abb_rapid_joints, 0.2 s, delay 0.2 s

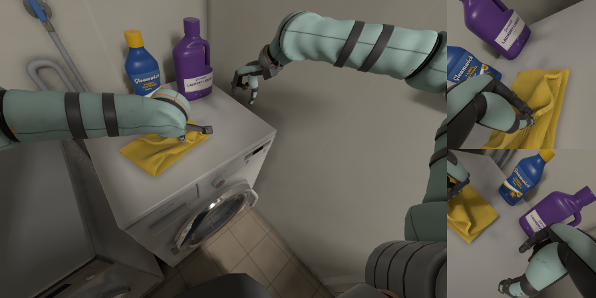R joints 110 84 -88 103 113 -61 35, 574 -252 1021, 0 0 -100, 90 44 0, 32, tips 13 9 105, 13 70 106, 5 37 62. L joints 109 31 -88 94 82 -84 113, 557 -59 917, 5 -1 -100, -99 14 -6, 0, tips 11 -32 105, 16 -43 106, 5 -37 57. Torso joints 178. Base. Head -20 38. Camera 184 -32 1291, 60 -27 -76, -34 -94 7
T_ROB_R: MoveAbsJ [110.1,84.4,-88.2,103.4,113.3,-60.6,35.0], vmax, fine, tool0;
T_ROB_R: g_MoveTo 32.2;
T_ROB_R: Set_thumb [12.6,8.6,104.8];
T_ROB_R: Set_index [12.6,70.0,105.6];
T_ROB_R: Set_middle [5.4,36.8,62.3];
T_ROB_L: MoveAbsJ [109.3,30.9,-88.1,94.5,81.9,-84.2,113.3], vmax, fine, tool0;
T_ROB_L: g_MoveTo 0.0;
T_ROB_L: Set_thumb [11.3,-32.5,104.7];
T_ROB_L: Set_index [16.2,-42.7,105.6];
T_ROB_L: Set_middle [5.4,-36.7,57.0];
Set_torso [177.8];
Set_base [0.0,0.0,0.0];
Set_head [-20.2,37.7];

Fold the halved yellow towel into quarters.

T_ROB_R: g_MoveTo 32.5;
T_ROB_R: Set_thumb [12.7,8.3,104.8];
T_ROB_R: Set_index [12.6,70.2,105.6];
T_ROB_R: Set_middle [5.4,36.7,62.2];
T_ROB_L: MoveAbsJ [109.7,31.1,-88.2,95.2,79.5,-84.5,114.8], vmax, fine, tool0;
T_ROB_L: Set_thumb [13.7,-45.4,99.8];
T_ROB_L: Set_index [16.2,-29.2,99.8];
T_ROB_L: Set_middle [5.4,-36.7,54.2];
Set_base [0.0,-0.1,0.0];
